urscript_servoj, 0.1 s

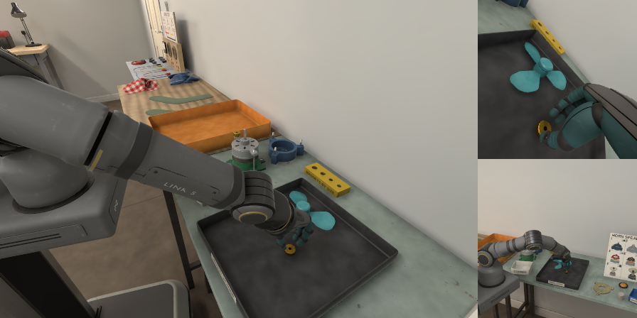R joints 67 62 48 93 -31 17 -34, 533 -185 38, 0 0 -100, 96 27 0, 23, tips 13 19 105, 18 56 105, 3 54 106. Torso joints 579. Camera 361 -480 467, 18 82 -55, 97 -23 -3
servoj([1.1757, 1.0868, 0.8419, 1.6280, -0.5435, 0.3010, -0.5985])
rq_move(182)
set_thumb([0.013, 0.019, 0.105])
set_index([0.018, 0.056, 0.105])
set_middle([0.003, 0.054, 0.106])
set_torso([0.579])

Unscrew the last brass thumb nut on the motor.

servoj([1.0458, 0.8142, 0.7384, 1.8042, -0.4591, 0.1905, -0.3380])
rq_move(140)
set_thumb([0.013, 0.014, 0.105])
set_index([0.018, 0.064, 0.105])
set_middle([0.003, 0.064, 0.106])
